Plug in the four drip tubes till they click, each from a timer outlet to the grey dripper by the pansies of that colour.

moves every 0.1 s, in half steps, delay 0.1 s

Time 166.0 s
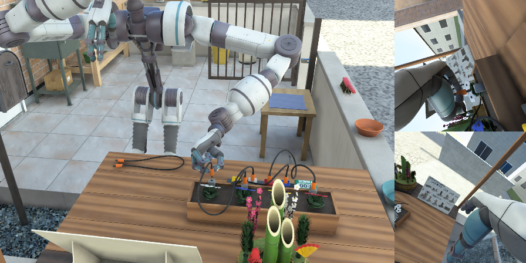C530 R427588549500600500481500402119t521486652i530630654m506630655e327580593 L514689516530530410593509535002t524459633i527430635m509444578e599621641

L500510500
L500506500
L500506500
L500506500
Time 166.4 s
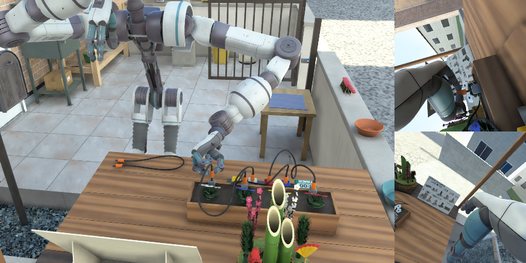C530 R427588549500600500481500402119t521486652i530630654m506630655e327580593 L514691516530529409593511535002t524459633i527430635m509444578e599623641

L500506500
L501506498
hold
L500502500
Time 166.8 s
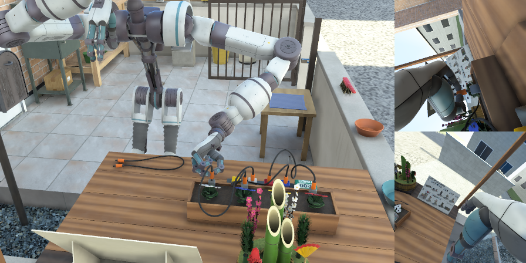C530 R427588549500600500481500402119t521486652i530630654m506630655e327580593 L514692516530529409593511535002t524459633i527430635m509444578e599624641

hold
hold
hold
hold
Lt502491496i501508496m500500501
